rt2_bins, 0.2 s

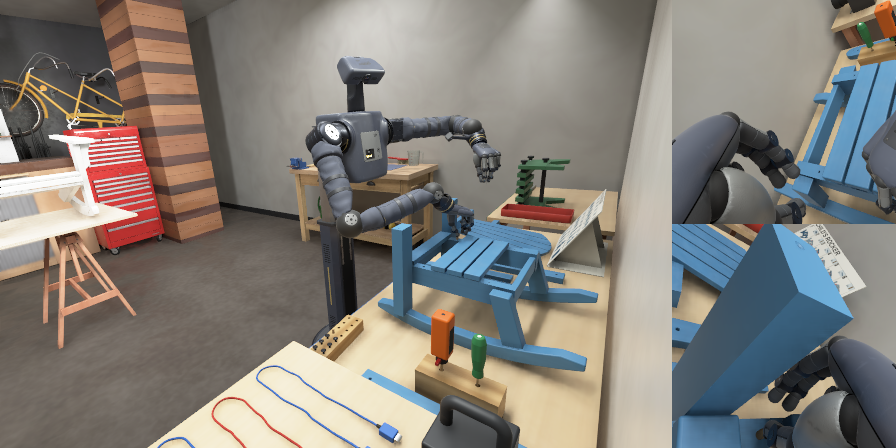R 465 62 227, 9 15 -99, 47 86 17, 15, tips 15 33 124, 23 62 126, 6 63 125, -10 40 66, -21 39 59. L 514 136 422, 13 -12 -98, -71 68 -18, 16, tips 15 -31 124, 24 -62 125, 6 -62 125, -10 -40 66, -21 -39 60. Base. Camera 915 -1109 664, -65 70 -30, 75 66 -7

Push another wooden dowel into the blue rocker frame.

0 128 128 146 128 128 128 202 128 128 128 128 128 128 128 128 128 128 128 128 128 128 128 128 128 128 128 128 128 212 128 128 128 128 128 128 128 128 128 128 128 128 128 128 128 128 128 128
